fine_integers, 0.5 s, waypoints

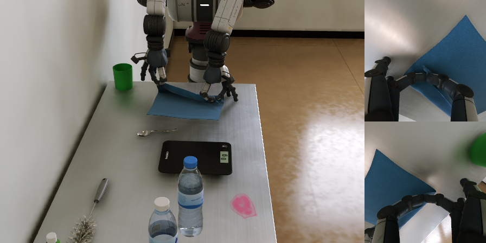R 484 -168 956, -1 0 -100, -83 -56 1, 0, tips 0 -12 129, 23 78 145, 0 5 131, -23 78 145. L 528 54 914, 0 0 -100, 56 -83 0, 0, tips 0 11 128, 23 -78 145, 0 -4 130, -23 -77 145. Camera 2088 52 1748, -86 -7 -51, -7 100 -1
48355,-16777,95559,27720,-14699,-75,0,0,-1155,12906,2303,7826,14461,0,458,13145,-2303,7825,14467,52802,5410,91374,30024,9221,28,0,0,1118,12821,2303,-7793,14518,0,-393,13042,-2303,-7743,14532

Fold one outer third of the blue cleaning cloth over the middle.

50814,-16922,91585,27401,-15270,-15,0,0,-656,12656,2303,7754,14498,0,-440,12545,-2303,7782,14463,52997,7199,91306,29976,9179,79,0,0,540,12526,2303,-7820,14505,0,582,12444,-2303,-7715,14548
